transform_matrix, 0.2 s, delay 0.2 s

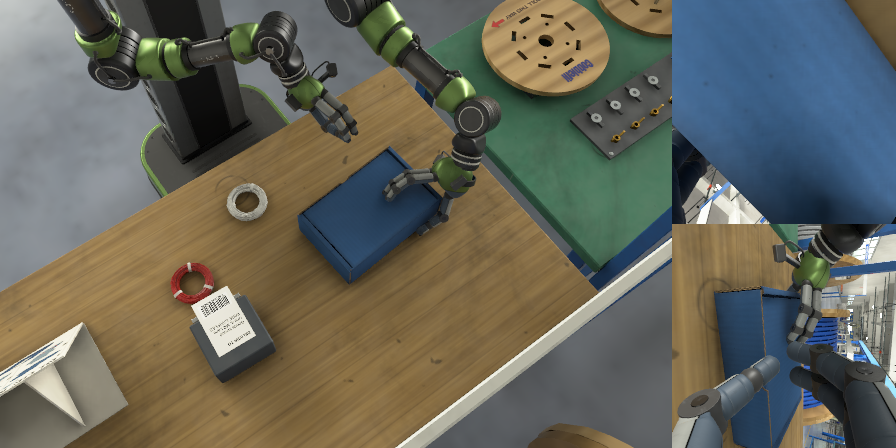R 497 97 125, 91 19 -37, 36 8 93, 6, tips 0 -12 146, 12 11 147, -12 11 147. L 684 116 51, -7 -90 -44, 70 26 -67, 96, tips 0 56 146, 12 -58 147, -12 -56 147. Base. Camera 1042 -330 1217, -33 24 -91, 59 81 0
right matrix: -0.207 0.363 0.908 0.497 0.978 0.077 0.193 0.097 0.000 0.929 -0.371 0.125; gripper: 0.006; thumb: 0.000 -0.012 0.146; index: 0.012 0.011 0.147; middle: -0.012 0.011 0.147
left matrix: -0.712 0.698 -0.075 0.684 0.353 0.265 -0.897 0.116 -0.607 -0.665 -0.435 0.051; gripper: 0.096; thumb: 0.000 0.056 0.146; index: 0.012 -0.058 0.147; middle: -0.012 -0.056 0.147
base: 0.000 0.000 0.000

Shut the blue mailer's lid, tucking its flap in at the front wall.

right matrix: -0.208 0.363 0.908 0.498 0.978 0.077 0.193 0.097 0.000 0.928 -0.372 0.125; middle: -0.012 0.012 0.147
left matrix: -0.703 0.708 -0.070 0.687 0.354 0.264 -0.897 0.114 -0.617 -0.655 -0.436 0.069; gripper: 0.093; thumb: 0.000 0.057 0.145; index: 0.012 -0.050 0.147; middle: -0.012 -0.056 0.146
